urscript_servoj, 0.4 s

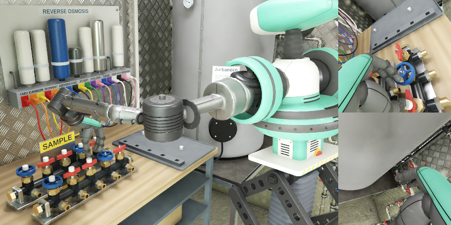R joints 75 122 -16 138 110 -95 56, 265 -355 400, -1 0 -100, 88 -48 -1, 96, tips 15 -12 123, 21 106 124, 4 106 125, -13 107 122, -28 104 102. L joints 116 100 -109 79 124 -83 -84, 364 557 142, 0 0 -100, -50 87 0, 29, tips 15 -25 124, 24 -69 125, 6 -69 125, -10 -40 66, -21 -39 60. Torso joints 246. Base. Camera -539 911 597, 76 -56 -32, -59 -81 1
servoj([1.3137, 2.1263, -0.2795, 2.4058, 1.9230, -1.6513, 0.9725]) # right
rq_move(0) # right
set_thumb([0.015, -0.012, 0.123]) # right
set_index([0.021, 0.106, 0.124]) # right
set_middle([0.004, 0.106, 0.125]) # right
set_ring([-0.013, 0.107, 0.122]) # right
set_little([-0.028, 0.104, 0.102]) # right
servoj([2.0184, 1.7421, -1.9087, 1.3757, 2.1655, -1.4461, -1.4576]) # left
rq_move(177) # left
set_thumb([0.015, -0.025, 0.124]) # left
set_index([0.024, -0.069, 0.125]) # left
set_middle([0.006, -0.069, 0.125]) # left
set_ring([-0.010, -0.040, 0.066]) # left
set_little([-0.021, -0.039, 0.060]) # left
set_torso([0.246])
set_base([0.000, 0.000, 0.0000])

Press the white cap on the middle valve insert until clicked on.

servoj([1.3058, 2.1231, -0.2714, 2.4052, 1.9227, -1.6526, 0.9769]) # right
servoj([2.0065, 1.7354, -1.9257, 1.3639, 2.1803, -1.4266, -1.4776]) # left
set_little([-0.021, -0.039, 0.059]) # left
set_base([0.000, 0.000, -0.0001])
